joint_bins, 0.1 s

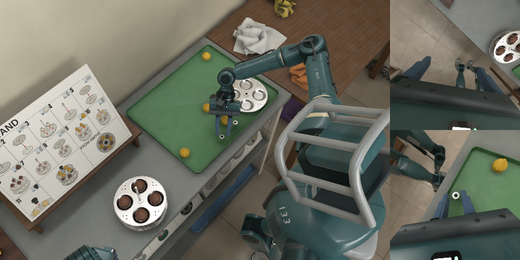R joints 76 81 -102 100 125 -65 -101, 349 -330 58, -12 60 -79, 98 22 2, 29. L joints 112 52 -97 86 103 -101 35, 494 308 303, 0 0 -100, 0 -100 0, 110. Torso joints 398. Base. Camera 232 401 1292, 15 -49 -86, -96 -28 -1

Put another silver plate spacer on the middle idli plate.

131 126 121 127 129 132 126 61 128 128 128 128 128 128 128 255 128 128 128 128
